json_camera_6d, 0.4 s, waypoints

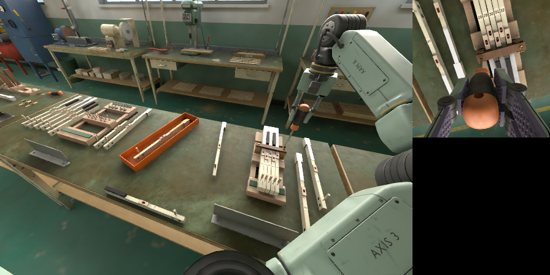R 333 -78 538, 0 76 65, -81 -38 44, 32. Base. Camera 539, 0 -76 -66
{"arm": {"position": [0.333, -0.078, 0.538], "rotation": [-0.580, 0.532, -0.617, -0.815, -0.379, 0.438], "gripper": 0.032}, "base": [0.000, 0.000, 0.000]}

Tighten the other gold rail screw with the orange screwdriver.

{"arm": {"position": [0.334, -0.075, 0.540], "rotation": [-0.740, 0.440, -0.510, -0.673, -0.482, 0.561], "gripper": 0.021}, "base": [0.000, 0.000, 0.000]}
